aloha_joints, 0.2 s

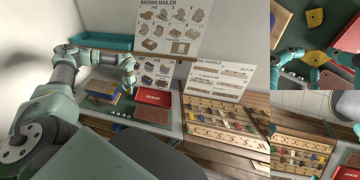R joints 111 73 -82 127 -120 139 96, 330 -349 1117, 0 0 -100, 0 100 0, 142, tips 0 -82 147, 71 41 147, -71 41 147. L joints 97 54 -109 103 -115 90 11, 482 316 913, -1 0 -100, 98 -17 -1, 43, tips 0 31 146, 26 -14 146, -24 -15 146. Torso joints 377. Base. Camera 95 39 1412, 59 35 -72, 50 -86 0
[1.691, 0.946, -1.910, 1.792, -2.012, 1.578, 0.188, 0.30, 0.000, 0.031, 0.146, 0.026, -0.014, 0.146, -0.024, -0.015, 0.146, 1.945, 1.266, -1.425, 2.219, -2.094, 2.424, 1.671, 1.00, 0.000, -0.082, 0.147, 0.071, 0.041, 0.147, -0.071, 0.041, 0.147, 0.377, 0.000, 0.000, 0.000]

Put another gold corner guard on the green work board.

[1.559, 0.916, -1.943, 1.751, -2.063, 1.421, 0.264, 0.20, 0.000, 0.021, 0.144, 0.013, -0.006, 0.141, -0.014, -0.009, 0.142, 1.946, 1.266, -1.425, 2.218, -2.094, 2.425, 1.669, 1.00, 0.000, -0.082, 0.147, 0.071, 0.041, 0.147, -0.071, 0.041, 0.147, 0.376, 0.000, 0.000, 0.000]
